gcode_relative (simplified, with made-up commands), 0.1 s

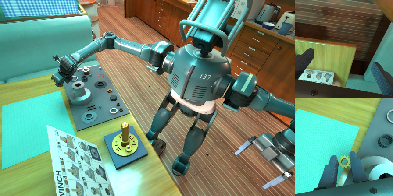R 438 -613 172, 12 -57 -82, -98 -20 0, 23. L 317 358 253, 29 -17 -94, 50 86 -1, 110. Base. Camera 751 174 772, -62 -39 -68, -60 80 9

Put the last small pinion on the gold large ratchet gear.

T1 G91 G1 X13.9 Y24.1 Z7.7 A-0.1 B0.0 C-0.7 S0.0
